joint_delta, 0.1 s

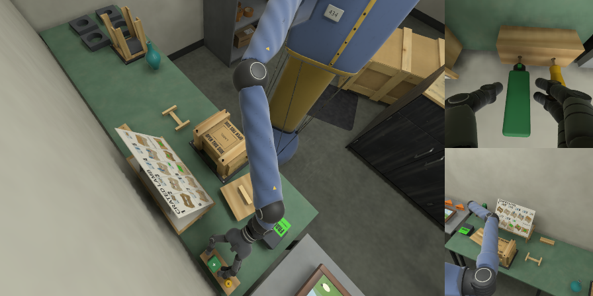R joints 81 0 -112 43 -49 -37 64, 1164 -25 159, 70 -29 -65, 39 92 0, 62, tips 0 -43 177, 15 42 178, -15 41 178. Torso joints 868. Base. Camera 1121 -85 1059, -40 -15 -90, -47 88 6

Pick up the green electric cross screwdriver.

R497498497491511504492500t500500500i500500500m500500500 B500500500
